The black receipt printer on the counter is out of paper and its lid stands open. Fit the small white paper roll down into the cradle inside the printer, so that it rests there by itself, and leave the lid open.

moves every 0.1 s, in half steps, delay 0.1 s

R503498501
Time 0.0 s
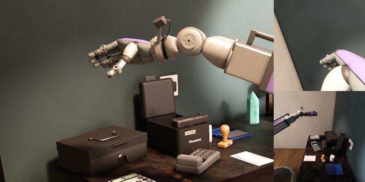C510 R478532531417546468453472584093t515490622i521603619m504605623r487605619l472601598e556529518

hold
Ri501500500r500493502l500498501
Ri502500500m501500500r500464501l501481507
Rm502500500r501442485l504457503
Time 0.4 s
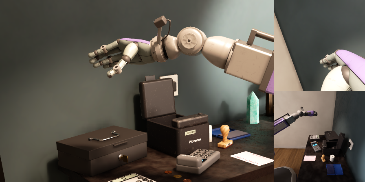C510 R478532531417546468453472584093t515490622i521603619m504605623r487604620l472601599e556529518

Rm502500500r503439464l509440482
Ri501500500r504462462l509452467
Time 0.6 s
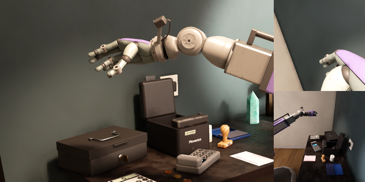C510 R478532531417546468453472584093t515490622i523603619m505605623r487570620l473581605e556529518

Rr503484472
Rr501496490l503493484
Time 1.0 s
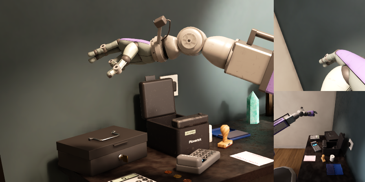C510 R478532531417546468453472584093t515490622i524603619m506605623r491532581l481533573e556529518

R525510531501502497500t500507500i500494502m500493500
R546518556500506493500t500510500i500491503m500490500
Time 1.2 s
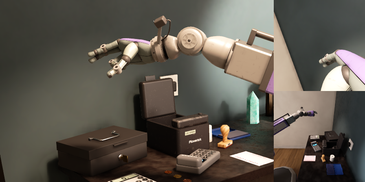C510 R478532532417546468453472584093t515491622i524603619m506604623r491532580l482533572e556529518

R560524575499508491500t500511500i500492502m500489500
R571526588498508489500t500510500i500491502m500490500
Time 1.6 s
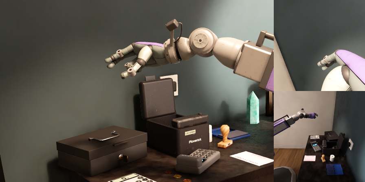C510 R489537546418550472455475586073t515504622i524592622m506591623r491532579l482532571e565531527

R572530589500508488500t500499500i500498500m500499500l501500500
R573530591498508489500t500507500i500494501m500495500r500499497l501500498
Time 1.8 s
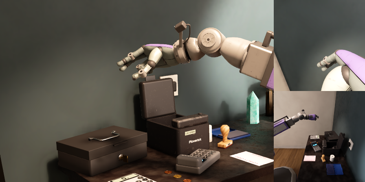C510 R496540554419553474456477587070t515505622i524590623m506590623r491532579l482532571e571531533

R573530591498508489500t500499500i500499500m500499500r500500499l501500500
R573530591496508491500t500501500i500499500m500499500
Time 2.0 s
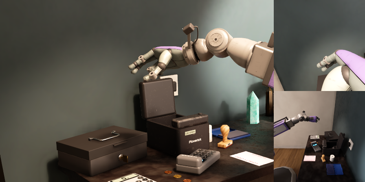C510 R505544566421556476458480589064t515508622i524587623m506587623r491531578l482532570e579533542

R572530589496506491500i500502500m500502500
R571528588496506491500
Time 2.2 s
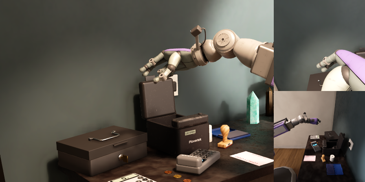C510 R511547573422558476459482590065t515507622i524587623m506587623r491532578l482532570e581534545

R570530590496506491500
R571530592497506492500
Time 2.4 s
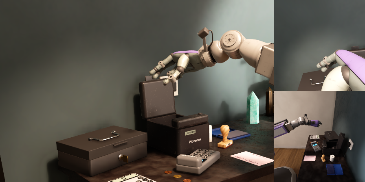C510 R518550581423560477460484590066t515507622i524588623m506588623r491532578l482532570e586535552

R572530589496504493500
R572530589496504493500
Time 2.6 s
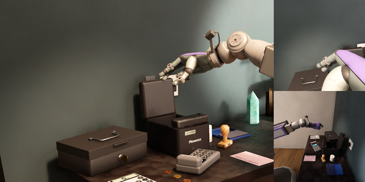C510 R525553591424562478462486591066t515507622i524588623m506588623r491532578l482532570e591536559

R572530589494504494500
R570530590494504494500
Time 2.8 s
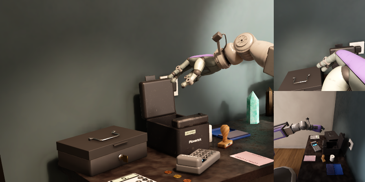C510 R534557602426563477463489592066t515507622i524588623m506588623r491532578l482532571e599538571

R572530589495502496500
R572530589495502496500
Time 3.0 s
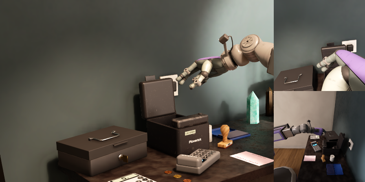C510 R540559609426563477463491593066t515507622i524588623m506588623r491532578l482532571e601539575

R572532589494500499500
R570530590494500499500
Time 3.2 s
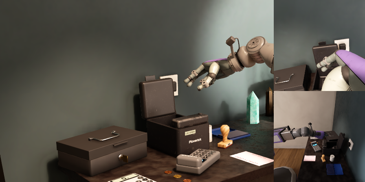C510 R547563618427564476464494593066t515507622i524588623m506588623r491532578l482532571e607541583

R570530590496500500500
R572530589496498500500
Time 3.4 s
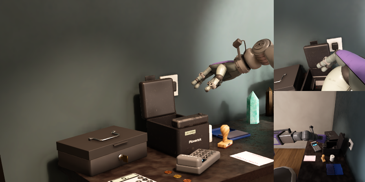C510 R554566627427563474463496593066t515507622i524588623m506588623r491532578l482532571e612543592

R573532591497498502500
R573530591498496504500
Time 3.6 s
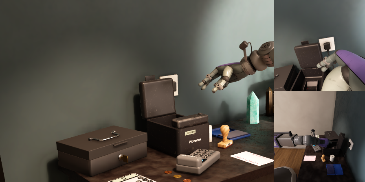C510 R561569636427562473463497593066t515507622i524588623m506588623r491532578l482532571e618546601

R573532591498496504500
R572532589496496505500
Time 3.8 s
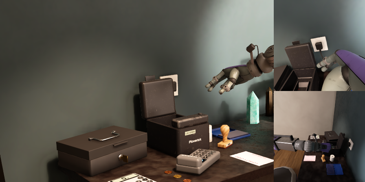C510 R569572645426561471461497592066t515507622i524588623m506588623r491532578l482532571e624549610

R571534588497496507500
R554552572495492508500
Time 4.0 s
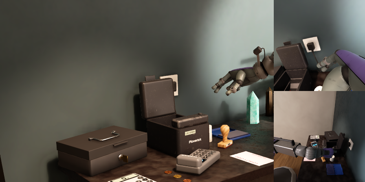C510 R578576656425558468460498591066t515507622i524588623m506588623r491532578l482532571e634554625

R526580548493488507500
R501590521493486507500
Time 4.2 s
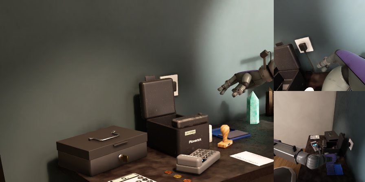C510 R582580662425556466458498591066t515507622i524588623m506588623r491532578l482532571e636557629

R489576502494488506500
R488546493496490505500
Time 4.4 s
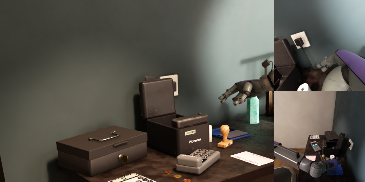C510 R583589664425553461453499588066t515507622i524588623m506588623r491532578l482532571e638566635

R491520494498496501500
hold
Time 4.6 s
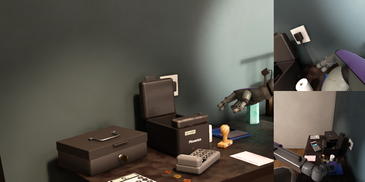C510 R582595664425551457450500587066t515507622i524588623m506588623r491532578l482532571e637571637

hold
hold
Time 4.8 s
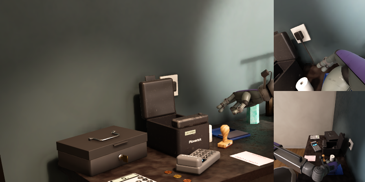C510 R581596664426551457450500586066t515507622i524588623m506588623r491532578l482532571e637572637

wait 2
R501496497
R500496496
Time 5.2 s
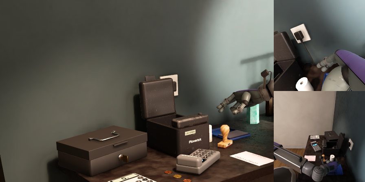C510 R581596664426551457450500587066t515507622i524588623m506588623r491532578l482532571e637572637

hold
hold
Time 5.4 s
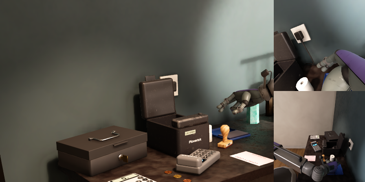C510 R581595663426551457450500587066t515507622i524588623m506588623r491532578l482532571e637572637

hold
R483510499
R465526497
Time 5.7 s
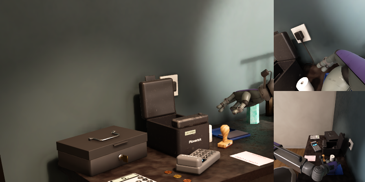C510 R581595663426551457450500587066t515507622i524588623m506588623r491532578l482532571e637572637

R445544493
R435554487t500502500i500501500m500498500
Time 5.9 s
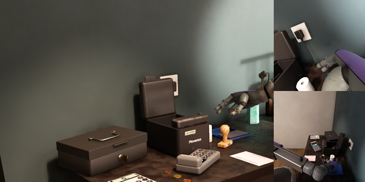C510 R578598663426551457450500586066t515507622i524588623m506588623r491532578l482532571e634574637

R435552480t500506500i500497500m500495500
R443544475i500494500
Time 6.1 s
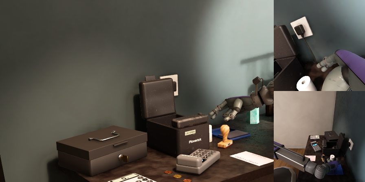C510 R572603662426551457450500586066t515508622i524588623m506588623r491532578l482532571e629578636

R458530475t500503500i500496500m500495500
R467520478i500496500m500496500
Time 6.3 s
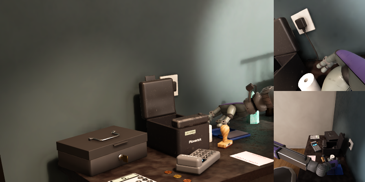C510 R566608660426551457450500586058t515512622i524585623m506584623r491532578l482532571e624583634

R480510487t500501500i500497500
R487506491
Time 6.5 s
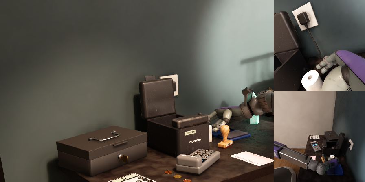C510 R562610658426551457450500586055t515513622i524583623m506582623r491532578l482532571e621585632

Ri500499500m500498500
Rt500507499i500496500m500495499r500499497l501500498
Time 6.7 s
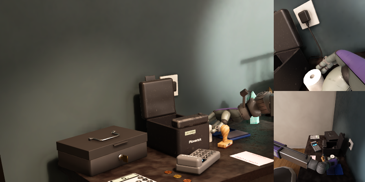C510 R561611657426551457450500586053t515513622i524581623m506581623r491532578l482532571e619586631

Rt500501500i500499500m501500500r500500499l500501500
Rm500502500
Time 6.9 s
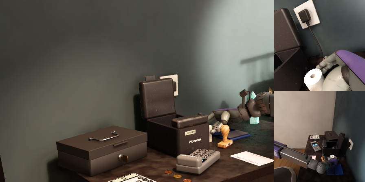C510 R561612657426551457450500587050t515515622i524580623m506579623r491532578l482532570e619586631

Ri500502500
Rt500501500i500497500m500496500
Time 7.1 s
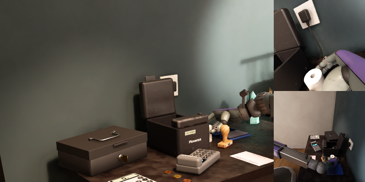C510 R561611657426551457450500587049t515516622i524579623m506579623r491532578l482532570e619586631

R499502498t500504500i500496500l501500501
Rt500505500i500496500m500495500
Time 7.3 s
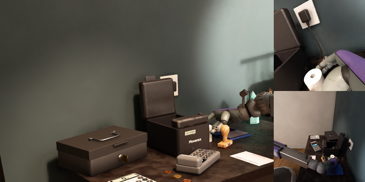C510 R561611657426551457450500587049t515515622i524580623m506580623r491532578l481533570e619586631

Ri500495500m500495500
R502498499i500494500m500495500
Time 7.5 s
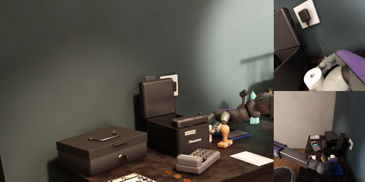C510 R561612657426551457450500587043t516518622i524576623m506576623r491532578l482532570e619586631

Rt499497500i500499500m500499500
Rt500506498i500497499m500498499r500499498l501500499
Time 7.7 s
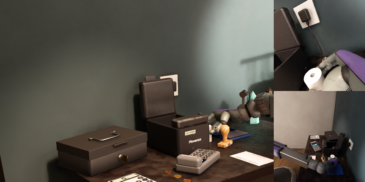C510 R561612657426551457450500587041t515518623i524574623m506573623r491532578l482532570e619586631

Rt501514496i499495499m500495498r500499496l501499496
Rt502519495i499492499m500492497l502499496
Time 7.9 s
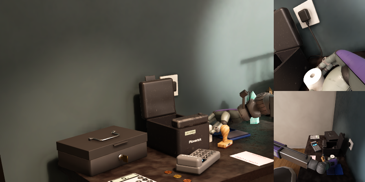C510 R561612657426551457450500587040t515518622i524574623m506573623r491532578l482532570e619586631

Rt501516496r500499496l502499496
Rt501517496i499489498m500490497r500499496l502500496
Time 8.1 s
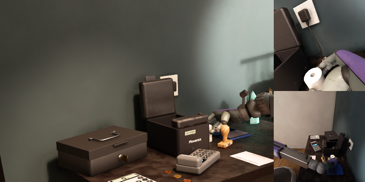C510 R561612657426551457450500587038t516520621i524574623m506573622r491531575l483531567e619586631

Ri499489499r500499496l501499496
Rr500499496l501499496
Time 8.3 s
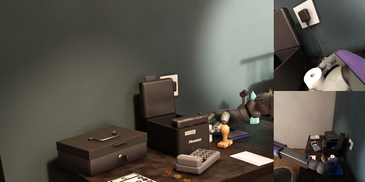C510 R561612657426551457450500587038t515520621i524573623m507573622r491530573l483531564e619586631

Ri499491499r500499496l501499496
hold
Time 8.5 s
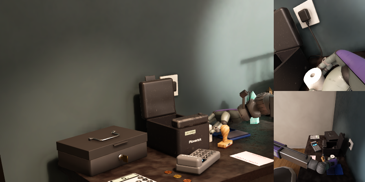C510 R561612657426551457450500587038t515520622i524573623m507572622r491530571l484530561e619586631

R499496498t502522494i499488498m499489497r500499496
R499480498502500496500t504532489i498483496m499483495r500499496l500501499
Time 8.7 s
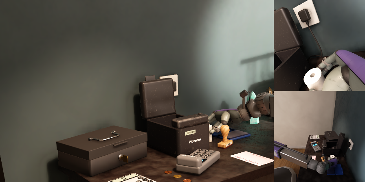C510 R561612657426551457450500587038t515520622i524573623m507572622r492529569l484530559e619586631

R498460497506500491500t504533488i498482496r500500496l500501499
R497434495511500484500t504535487i498481496m499482494r500500496l500501499
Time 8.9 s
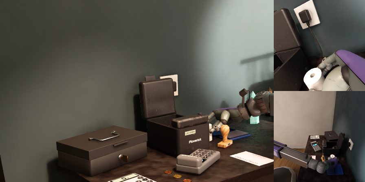C510 R561610657427553457450500587037t515520622i524572623m506571622r492529568l484530558e619585631

R494418494513500480500r500500496
R490414492517500475500
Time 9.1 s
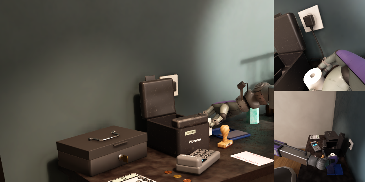C510 R560603657430559460450500587037t515520622i524572623m506571623r492529566l483531557e618578630

R485420491521500470500
R480432487522500467500
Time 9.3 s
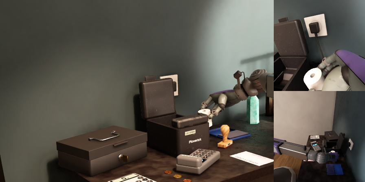C510 R560595656436568464450499587037t515520622i524572623m506571623r492529565l483531557e615567628

R479442485522498467500
R476450485522498467500
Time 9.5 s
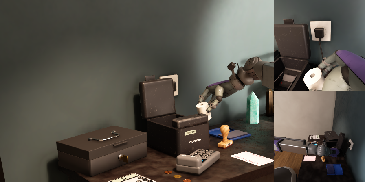C510 R557588655447579470449498586037t515520622i524572623m506571623r492529565l483531557e608553624

R475454483523500469500
R471460481523500469500
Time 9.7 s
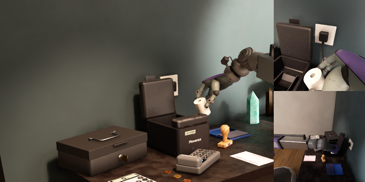C510 R556585654454585475449498586037t515520622i524572623m506571623r492529565l483531557e606550622

R468466480522500467500
R463472479522500467500
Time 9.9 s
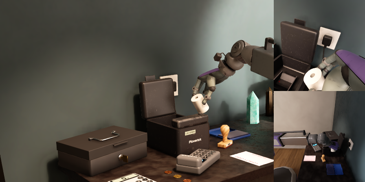C510 R553582653464591481449497586037t515520622i524572623m506571623r492529565l483531557e600544618

R459476477522500467500
R455484472522500467500
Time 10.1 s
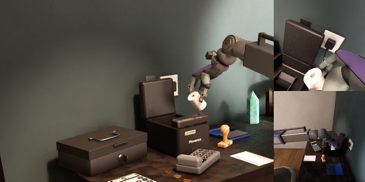C510 R550579651474596488448497586037t515520622i524572623m506571623r492529565l483531557e593539614

R453488471522500467500
R450494470523500469500
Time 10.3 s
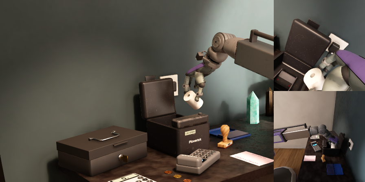C510 R546578649486599495448497585037t515520622i524572623m506571623r492529565l483531557e585536609

R447498470523500469500
R446500468522500467500
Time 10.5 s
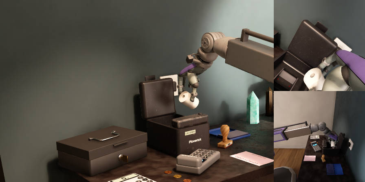C510 R541578646497600503448496585037t515520622i524572623m506571623r492529565l483531557e576534604

R446502468522500467500
R449506469522500467500
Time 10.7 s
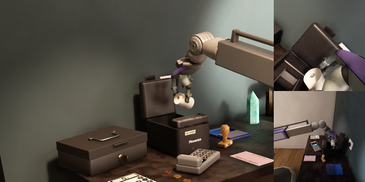C510 R536578644508599510447495585037t516520622i524572623m506571623r492529565l483531557e567534599

R454512473522500467500
R464524481522500467500
